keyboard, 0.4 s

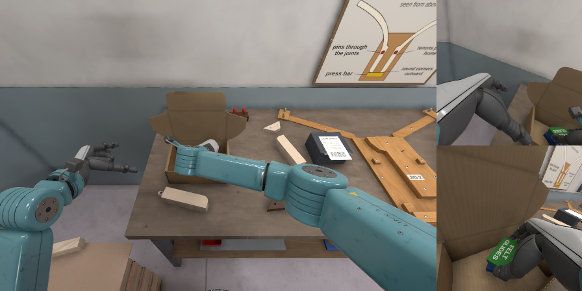R -60 535 436, -31 88 37, 76 0 64, 43, tips 15 8 124, 15 89 125, 6 44 63. L -259 402 322, 61 58 55, 67 0 -74, 72, tips 15 12 123, 16 -106 124, 6 -44 75. Base. Head 0 48. Camera 1383, 0 74 67, 100 0 0

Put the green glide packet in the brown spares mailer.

R> d3 f26 s2 x16 L> x1
